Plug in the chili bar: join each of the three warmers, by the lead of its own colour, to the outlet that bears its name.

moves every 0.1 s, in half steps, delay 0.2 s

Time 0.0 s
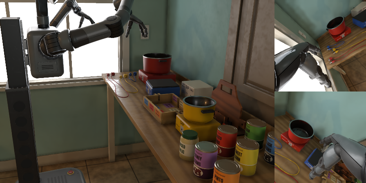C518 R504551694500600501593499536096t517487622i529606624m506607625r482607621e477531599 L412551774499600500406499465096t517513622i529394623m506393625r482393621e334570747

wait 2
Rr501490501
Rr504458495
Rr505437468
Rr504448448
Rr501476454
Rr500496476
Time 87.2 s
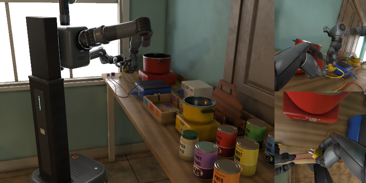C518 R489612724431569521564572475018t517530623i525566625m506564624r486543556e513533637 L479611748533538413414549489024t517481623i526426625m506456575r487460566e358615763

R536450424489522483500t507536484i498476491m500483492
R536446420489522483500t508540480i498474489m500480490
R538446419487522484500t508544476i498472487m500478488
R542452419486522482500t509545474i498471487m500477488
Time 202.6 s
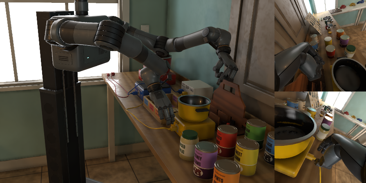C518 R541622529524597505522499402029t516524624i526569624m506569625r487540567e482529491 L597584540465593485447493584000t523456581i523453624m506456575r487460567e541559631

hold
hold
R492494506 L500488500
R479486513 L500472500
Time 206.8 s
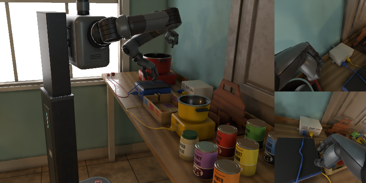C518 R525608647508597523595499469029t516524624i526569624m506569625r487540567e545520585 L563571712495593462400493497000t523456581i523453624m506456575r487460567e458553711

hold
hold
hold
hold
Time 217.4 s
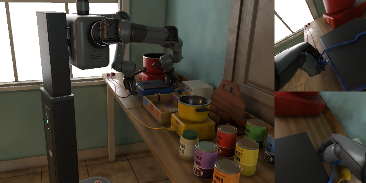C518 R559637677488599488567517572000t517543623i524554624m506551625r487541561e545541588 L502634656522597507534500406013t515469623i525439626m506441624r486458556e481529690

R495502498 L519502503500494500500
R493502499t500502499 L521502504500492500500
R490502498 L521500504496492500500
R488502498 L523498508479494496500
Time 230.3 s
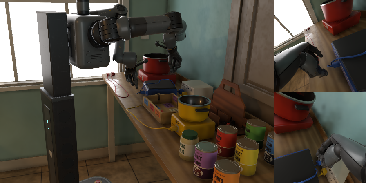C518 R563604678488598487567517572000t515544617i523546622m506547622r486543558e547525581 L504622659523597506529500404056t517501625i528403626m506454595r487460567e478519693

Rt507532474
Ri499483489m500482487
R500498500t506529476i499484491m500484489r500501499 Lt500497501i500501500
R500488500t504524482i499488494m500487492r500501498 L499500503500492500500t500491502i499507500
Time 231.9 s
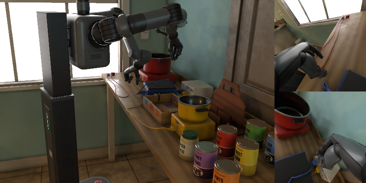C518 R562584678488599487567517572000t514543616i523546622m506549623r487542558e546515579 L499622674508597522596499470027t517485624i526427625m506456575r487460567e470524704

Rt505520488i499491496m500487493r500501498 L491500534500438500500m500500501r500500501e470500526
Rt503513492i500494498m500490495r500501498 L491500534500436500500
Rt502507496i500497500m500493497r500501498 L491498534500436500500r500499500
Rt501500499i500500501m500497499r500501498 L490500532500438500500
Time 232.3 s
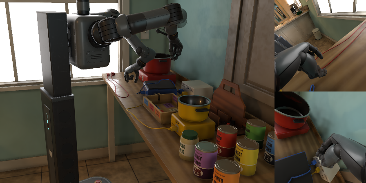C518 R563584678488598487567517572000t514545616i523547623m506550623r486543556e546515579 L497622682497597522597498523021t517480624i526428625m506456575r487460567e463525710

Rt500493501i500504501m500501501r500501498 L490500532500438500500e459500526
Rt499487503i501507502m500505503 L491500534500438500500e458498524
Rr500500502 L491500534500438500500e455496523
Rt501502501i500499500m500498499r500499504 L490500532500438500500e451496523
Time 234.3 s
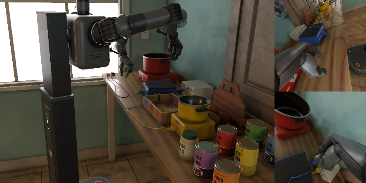C518 R563584678488598487567517572000t514542616i523547623m506548623r487542559e546515579 L484622720487598484414497552021t517480624i526428625m506456575r487459567e407518724

Rt507527483i499487492m500484489 L485498537500438500500
Rt506520488i499493497m500486492r500501498 L483498546500442500500
Rt504514492i500497499m500489494r500501498 L478500557502446499500
Rt503508496i500499501m500493497r500501498 L472500573502452499500
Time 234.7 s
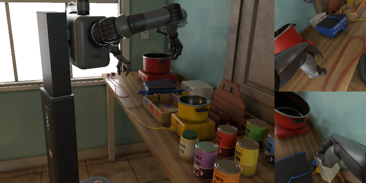C518 R563584678488598487567517572000t513545616i523543621m506550623r486543557e546515579 L481622729495598481400496509021t517480624i526428625m506456575r487459567e398515721

Rt502501499i500502502m500496499r500501498 L467500587500460500500
Rt501494501i500505502m500500501r500501498 L464502600501464502500
Rt500487503i501508503m500504503 L462502605501466502500
Rm500504502r500499501 L462502607500470500500
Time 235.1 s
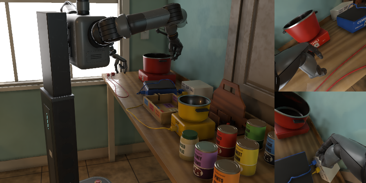C518 R563584678488598487567517572000t513543616i523547624m506550624r486544555e546515579 L475622744501598480402497480021t517480624i526428625m506456575r487459567e393515719

Rt501501500i500499499m500498498r500499504 L462504607502476499500
Rt504527489i499484493m500485490r500498505 L462506605503484501500
Rt508544474i498475485m500476482r500499503 L465508597501490502500
Rm500481486r500501499 L479506559
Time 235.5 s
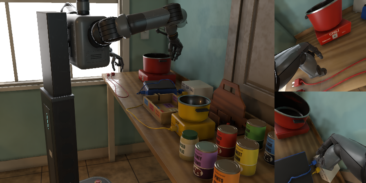C518 R563584678488599487567517572000t514539617i523546623m506548623r487542558e546515579 L467623770504598481409496459021t517480624i526428625m506456575r487459567e396519721

Rt507529482i499486490m500484489r500501498 L493502520
Rt507521487i500495497m500486492r500501498 L500500500502500499500
Rt506514492i500501501m500489494r500501498 L499498498
Rt505507496i500504503m500493497r500501498
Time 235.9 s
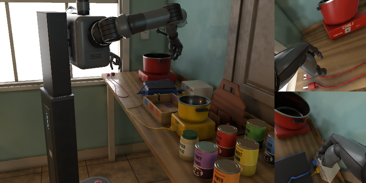C518 R563584678488598487567517572000t512545616i523538618m506550623r486543557e546515579 L464624778505598481410496458021t517480624i526428625m506456575r487459567e398522722

Rt503500499i500506504m500496499r500501498
Rt502493501i501509504m500500501r500501498
R498500501t501487503i501512505m500504503 L501500502
R498498501i501512504r500499501
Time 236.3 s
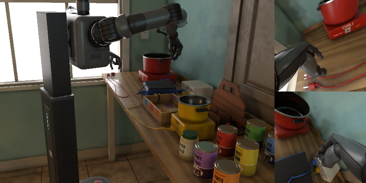C518 R563584678488598487567517572000t512543616i523542622m506551624r486544555e546515579 L464624778505598482410497457021t517480624i526428625m506456575r487459567e398522722

Rm500502501r500499504
Rt503516494i499491497m500489494r500498505
R500500500t507537481i498478489m500479485
Rt509545472i498472483m500475481r500500501
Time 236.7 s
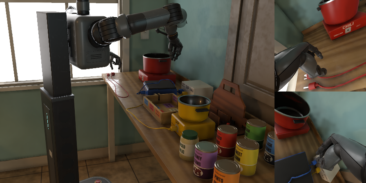C518 R562584678488598487567517572005t514532619i524554626m506554626r486543557e546515579 L464624778505598482410497457021t517480624i526428625m506456575r487459567e398522722

Rt507534478i498480487m500482486r500501498 L499500507
Rt506527484i499486492m500485490 L486504545e512530508
Rt504520488i499490495m500488493r500501498 L472510583e525560513
Rt503514492i499493497m500491495r500501498 L466514595e535576516
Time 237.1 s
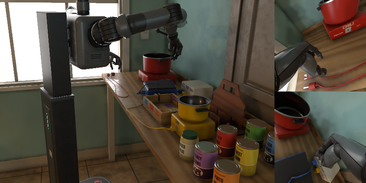C518 R562584678488598487567517572000t514544616i523545622m506548622r487542558e546515579 L464624780505598482410497458021t517480624i526428625m506456575r487459567e399524723

Rt501507495i500496499m500494497r500501498e499498498 L470512584500500500500e543578510
Rt500500498i500500501m500498499r500501498 L476510562e541566505
Rt499493501i500504501m500502502r500501498 L483504537e531548502
Rt499488503i501507502m500505503 L490500517
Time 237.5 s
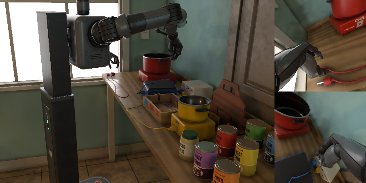C518 R562584678488598487567517572000t514543616i524548624m506549623r486544555e546515579 L457627798505598481409496458021t517480624i526428625m506456575r487459567e408540725

Rr500499501
Rt501502500i500498500m500498499r500498504
Rt504527489i499483493m500485491r500498505 L501498502
Rt508544475i498473485m500476483r500499503
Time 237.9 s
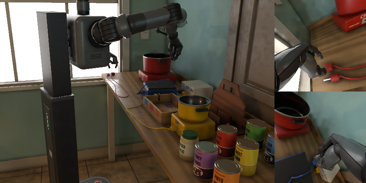C518 R562584678488598487567517572003t514533618i524554626m506552625r486543556e546515579 L456627801505598481410496458021t517480624i526428625m506456575r487459567e410543725

Rt508538475i498477485m500480484r500501500
Rt507530481i499484490m500483488r500501497 L502506499
Rt506523486i499489494m500486491 L501516497
Rt504516490i499493497m500489493r500501498 L501530497
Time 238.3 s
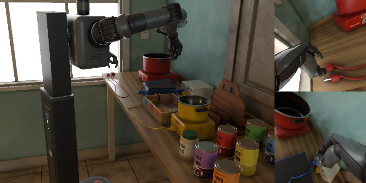C518 R562584678488598487567517572000t513544616i523544622m506549623r487542558e546515579 L456627802505598481410496457021t517480624i526428625m506456575r487459567e411544725

Rt503510494i500496499m500492496r500501498 L501540497500498500500e506534493
Rt501503497i500499500m500496498r500501498 L500542496
Rt500496500i500502501m500499500r500501498 L500538496
Rt499489503i501506502m500503503r500501498 L501526497
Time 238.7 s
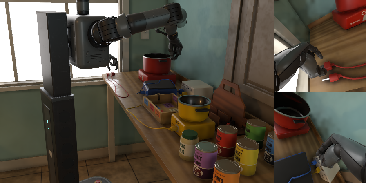C518 R562584678488598487567517572000t514544616i524547624m506549623r486543555e546515579 L456634801505598481410496457021t517480624i526428625m506456575r487459567e413550724

Rt499488503i501507502m500504503r500500501 L499518498
Rt499493503i500503501m500502502r500499503 L500508500
Rt503519492i499488495m500489493r500498505
Rt507540479i498476487m500479485
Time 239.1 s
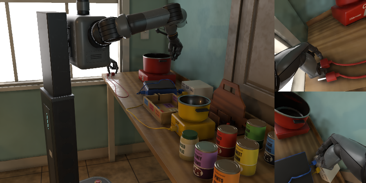C518 R562584678488598487567517572003t513533619i524553625m506552626r486543555e546515579 L456639800505598481410496457021t517480624i526428625m506456575r487459567e416554724

Rt509543473i498474484m500477482r500500501
Rt508533479i499482489m500481486r500501498
Rt507527484i499488493m500484489
Rt506519488i500496498m500486491r500501498
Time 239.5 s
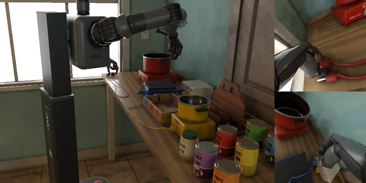C518 R562584678488598487567517572000t512545616i523540619m506550624r487542558e546515579 L456639800505598481410496457021t517480624i526428625m506456575r487459567e416554724

Rt505513492i500499500m500489494r500501498 L500498500
Rt504506496i500502502m500493497r500501498
Rt502499499i500505503m500497499r500501498
Rt501493502i501508503m500500501r500501498
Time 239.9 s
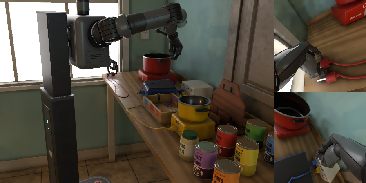C518 R562584678488598487567517572000t512544616i523543622m506550624r486543555e546515579 L456639800505598481410496457021t517480624i526428625m506456575r487459567e416554724

Rt501488503i501510503m500503502r500501499
Rt501489503m500503502r500499502 Lt500496500i500505500
Rt501495502i500503501m500501500r500499504 Lt500494500
Rt504521492i499488495m500488493r500498505 Li500506500
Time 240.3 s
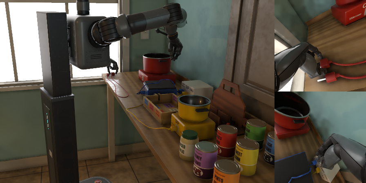C518 R562584678488598487567517572003t513533619i524553625m506553626r486543555e546515579 L456639800505598481410496457018t517478624i526430625m506456575r487459567e416554724

Rt507540479i498476488m500478485r500499503 Lt500495500i500506500
Rt509543472i498474484m500477482r500500501 Lt500496500i500506500
Rt507534478i498480488m500482486r500501497 Lt500492498i499509497m500500499r500500499
Rt506527483i499485491m500485489 Lt502477493i498522491m500500497r500500497
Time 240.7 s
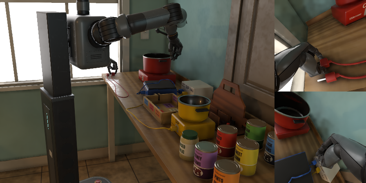C518 R562584678488598487567517572000t514544617i523546623m506548623r487542559e546515579 L456639800505598481410496457012t517474624i525434626m506456575r487459567e416554724

Rt505521488i499490495m500488493 Lt504465485i497533483
Rt503514492i499493497m500491495r500501498 L500496500t506463484i497534482m500500497r500500497
Rt502507496i500496499m500495498r500501498 L500486500t508463483i497535481m500500497r500500497
Rt501500499i500499501m500498500r500501498 L500476500t510464484m500500497r500500497
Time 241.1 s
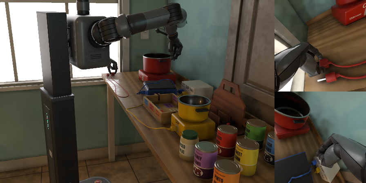C518 R562584678488598487567517572000t514544617i524547623m506549623r486543556e546515579 L456639800505598481410496457008t512471623i525436625m506456572r487459564e416554724

Rt500493501i500503501m500502501r500501498 L499462498i497536481m500500497r500500497
Rt499488503i501506502m500505503r500501499 L499456498t512465485m500500497r500500497
Rr500500502 L499462498
Rt500497502i500503501m500501501r500499504 L501474497t513465484m500500497r500499497
